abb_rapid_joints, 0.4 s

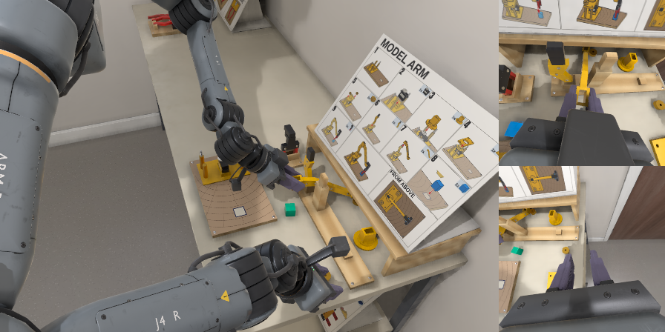R joints -46 71 1 118 -9 -22 -113, 376 -406 156, 63 12 -77, 19 -98 0, 32. L joints 49 5 -114 80 11 -66 95, 452 -98 77, 73 -15 -66, -20 -98 0, 22. Torso joints 562. Base. Camera 140 -680 793, 21 67 -71, 95 -30 1
T_ROB_R: MoveAbsJ [-46.0,71.3,1.3,117.9,-8.7,-22.5,-113.1], vmax, fine, tool0;
T_ROB_R: g_MoveTo 32.0;
T_ROB_L: MoveAbsJ [49.0,5.0,-113.6,79.5,11.0,-66.4,95.4], vmax, fine, tool0;
T_ROB_L: g_MoveTo 22.1;
Set_torso [562.2];
Set_base [0.0,0.0,0.0];

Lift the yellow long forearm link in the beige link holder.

T_ROB_L: MoveAbsJ [51.7,8.4,-115.7,82.2,10.2,-59.4,93.1], vmax, fine, tool0;
T_ROB_L: g_MoveTo 0.2;
Set_base [0.0,0.1,0.0];
